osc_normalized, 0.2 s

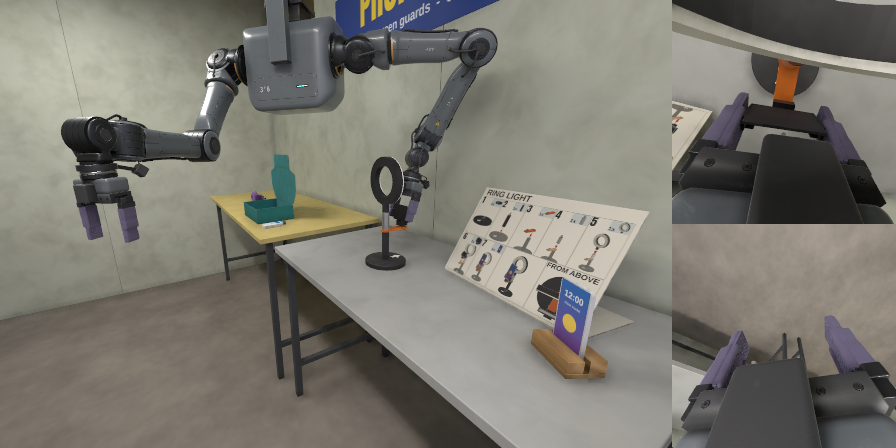R 610 -198 242, 0 0 -100, 0 -100 0, 94. L 17 380 165, 20 -22 -95, -75 -66 0, 82. Base. Camera 1092 451 417, -93 -27 -25, -27 96 -3

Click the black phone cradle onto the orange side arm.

[0.000, 0.000, 0.000, 0.000, 0.000, 0.000, -1.00, -0.001, 0.001, -0.028, 0.000, 0.000, 0.000, -0.54, 0.000, 0.000, 0.000]
